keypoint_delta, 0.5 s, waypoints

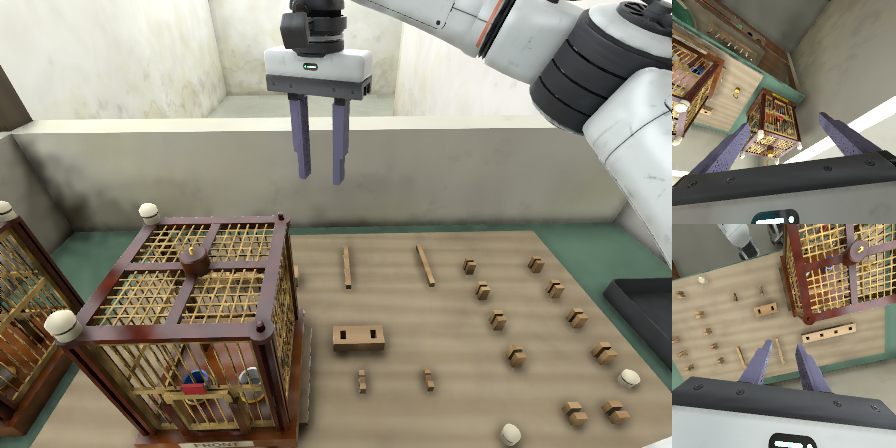R -22 228 434, 0 100 0, -94 0 35, 44. L -461 158 -1, -36 87 35, -70 0 -71, 128. Base. Head -25 37. Camera 588, 0 60 80, 100 0 0

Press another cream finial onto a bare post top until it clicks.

R499500500501499501501500499 L500500500499500502501500501 B500500355
